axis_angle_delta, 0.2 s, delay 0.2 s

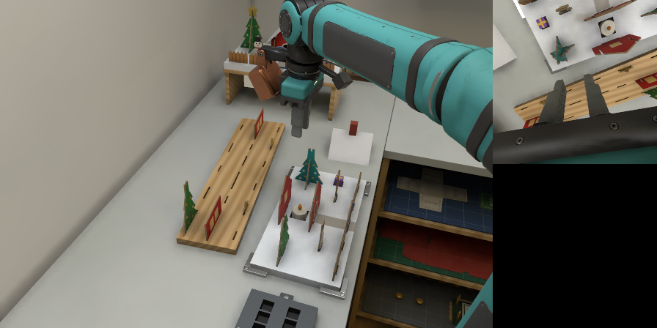R 511 -144 997, 0 0 -100, -38 92 0, 26. Camera -29 444 1497, 62 -51 -60, -64 -77 -1

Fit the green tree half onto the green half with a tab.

position: 1.5 6.2 0.6; rotation: -0.01 0.01 -1.00 20.5
